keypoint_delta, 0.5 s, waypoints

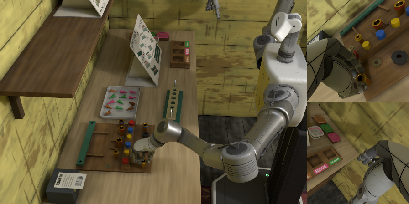R 342 857 1952, 0 100 0, -31 0 95, 104, tips 9 -10 133, 25 112 135, 7 113 135, -11 113 131. L -49 1133 1050, 0 100 0, 99 0 -13, 18, tips 15 -30 134, 25 -64 136, 7 -64 136, -11 -43 70. Base. Camera 1189, 0 61 79, 100 0 0

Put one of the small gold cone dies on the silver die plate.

L500460500484501503516501499t501488497i499507498m500506497r500500494 B500500500
